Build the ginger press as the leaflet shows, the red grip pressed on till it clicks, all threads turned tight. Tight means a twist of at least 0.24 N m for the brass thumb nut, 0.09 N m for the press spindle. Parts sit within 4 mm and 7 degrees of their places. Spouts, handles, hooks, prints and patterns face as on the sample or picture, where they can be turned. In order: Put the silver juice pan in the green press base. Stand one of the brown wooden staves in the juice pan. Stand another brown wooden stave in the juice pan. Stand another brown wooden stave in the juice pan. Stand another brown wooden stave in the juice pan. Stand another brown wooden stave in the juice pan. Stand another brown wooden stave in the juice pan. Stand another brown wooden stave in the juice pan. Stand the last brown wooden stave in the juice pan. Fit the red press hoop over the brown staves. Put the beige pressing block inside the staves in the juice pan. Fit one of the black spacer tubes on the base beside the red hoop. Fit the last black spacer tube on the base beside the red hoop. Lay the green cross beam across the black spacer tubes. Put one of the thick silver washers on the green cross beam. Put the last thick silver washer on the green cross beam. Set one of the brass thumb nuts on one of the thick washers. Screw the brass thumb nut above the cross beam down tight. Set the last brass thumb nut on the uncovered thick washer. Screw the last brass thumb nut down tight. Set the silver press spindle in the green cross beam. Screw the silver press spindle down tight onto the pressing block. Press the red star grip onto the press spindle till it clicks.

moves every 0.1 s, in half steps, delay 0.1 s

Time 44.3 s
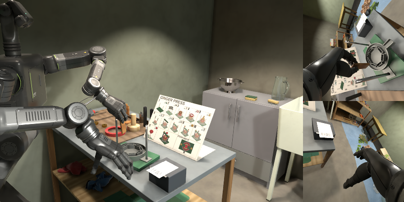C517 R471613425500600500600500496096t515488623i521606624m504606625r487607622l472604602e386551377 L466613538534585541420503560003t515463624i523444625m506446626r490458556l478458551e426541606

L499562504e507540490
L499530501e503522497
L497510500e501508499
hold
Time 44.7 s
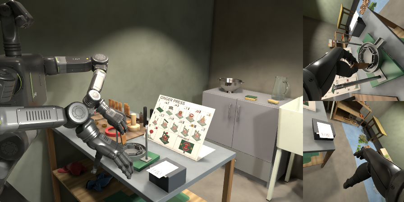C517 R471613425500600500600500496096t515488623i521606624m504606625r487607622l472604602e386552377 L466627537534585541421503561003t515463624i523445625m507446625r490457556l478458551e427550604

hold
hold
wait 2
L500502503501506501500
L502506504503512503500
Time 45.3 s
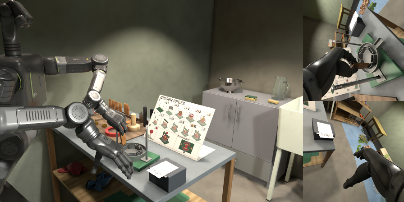C517 R471613425500600500600500496096t515488623i521606624m504606625r487607622l472604602e386551377 L466627537534585540421503561003t515463624i523445625m507446625r490457556l478458551e427550604

L502508504
L500506503501504501500
L500506503
L499504501
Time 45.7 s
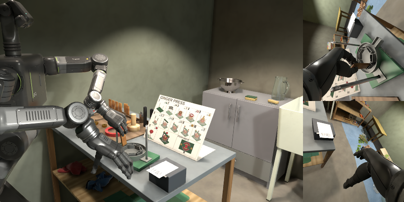C517 R471613425500600500600500496096t515488623i521606624m504606625r487607622l472604602e386551377 L466629538535585540424501565003t515463624i523445625m507446625r490457556l478458551e427550605

L497502500
L496500499
hold
L497498500
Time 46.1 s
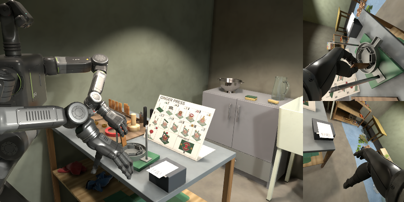C517 R471613425500600500600500496096t515488623i521606624m504606625r487607622l472604602e386551377 L466629537535585540424501565003t515463624i523445625m507446625r490457556l478458551e427551605

L499500501497500503500
L502502504494500506500
L507504510492500509500
L510506510490500513500
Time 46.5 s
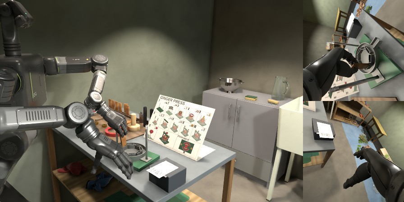C517 R471613425500600500600500496096t515488623i521606624m504606625r487607622l472604602e386551377 L466630537533586539424500565003t515463624i523445625m507446625r490457556l478458551e427551605

L510510510490500513500
L509512508490500510500
L504514507
L502514504497500503500
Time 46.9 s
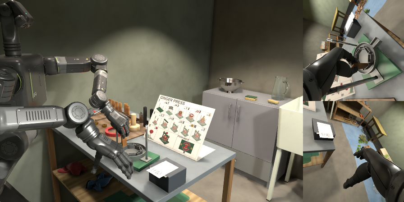C517 R471613425500600500600500496096t515488623i521606624m504606625r487607622l472604602e386551377 L468632539526591533424498565003t515463624i523445625m507446625r490457556l478458551e425551609

hold
L499504501
hold
hold
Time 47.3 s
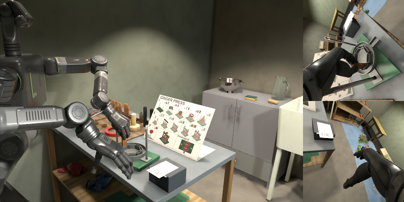C517 R471613425500600500600500496096t515488623i521606624m504606625r487607622l472604602e386551377 L468634539525591532424498565003t515463624i523445625m507446625r490457556l478458551e425553609

hold
L497498503t500490497i499505498m499506497
Lt500501500i500501500m500501500
Li500499500m500499500
L500496503t500501500i500498500m500498500
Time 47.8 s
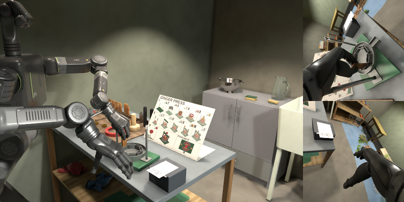C517 R471613425500600500600500496096t515488623i521606624m504606625r487607622l472604602e386551377 L468634539525591532424498565005t515465625i523445625m506446625r490457556l478458551e424553609

L500488503t500501500i500497500m500497500
L499476501t500502500i500497500m500497500
L499450501t500507500i500492500m500491500r500501502l500501501e499460501
L499424501t500505500r500503504l501503503e496442504
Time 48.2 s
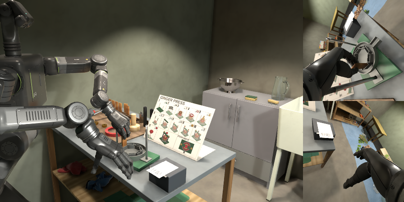C517 R471613425500600500600500496096t515488623i521606624m504606625r487607622l472604602e386551377 L468632539525591532424498565010t515467625i524442625m507443626r490457556l478458551e424551609

L499402501r500502506l501502505e490428507
L499396501r500501504l500501503e485426510
L499402507r500500502l500500502
L496420516r500500502l500500502
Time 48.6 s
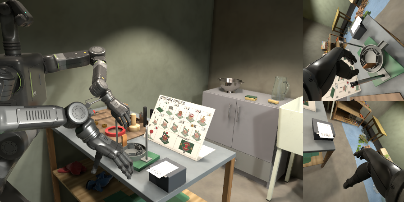C517 R471613425500600500600500496096t515488623i521606624m504606625r487607622l472604602e386551377 L468615539525591532424498565022t515471625i524435625m507435626r490459562l479461556e422538611

L495458531r500499503
L495498545r500500502
L497522547r500500502l501500502
L497524535
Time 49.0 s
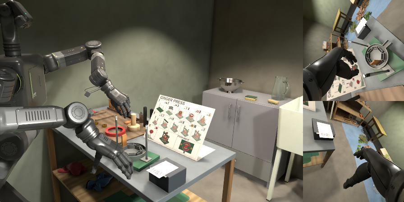C517 R471613425500600500600500496096t515488623i521606624m504606625r487607622l472604602e386552377 L467606545525591532424498565022t515472625i524435625m507434626r490459564l478461558e416534618

L498516520r500500502
Ll500500501
L499500501
hold
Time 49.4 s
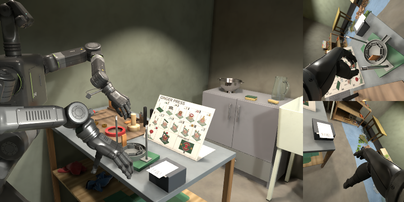C517 R471613425500600500600500496096t515488623i521606624m504606625r487607622l472604602e386552377 L467609549525591532424498565022t515472625i524435625m507434626r490459566l479461559e415535620

hold
hold
hold
Lt500503500i500496501m499502498
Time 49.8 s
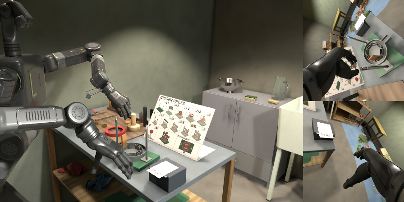C517 R471613425500600500600500496096t515488623i521606624m504606625r487607622l472604602e386552377 L467609549525591532424498565022t515472625i524435625m507434626r490459566l479461560e415535620

Lt499513502i498484503m499513489
Lt500528501i497470501m499519472
Lt500535498i494467498m500519459
Lt501528497i495475496m501509466
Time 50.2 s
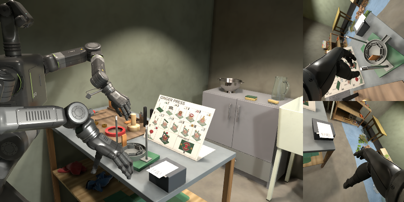C517 R471613425500600500600500496096t515488623i521606624m504606625r487607622l472604602e386552377 L467609549525591532424498565036t514484627i522419628m505447613r490459566l479461560e415535620

Li495487497m501502478
Lt500507498m500500490
hold
L497498503t500495501i499502500m500500497
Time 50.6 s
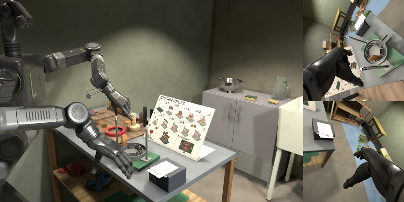C517 R471613425500600500600500496096t515488623i521606624m504606625r487607622l472604602e386552377 L467609549525591532424498565071t515511623i516395624m506456577r490459566l479461560e415535620

L493502516501500499500t500489501i499506501m500500499e493498507
L485504533t500485501i499511501e481498520
L473510563504502496500t500487497i500509500e456504549
L460516591506504494500t500488491e429514571
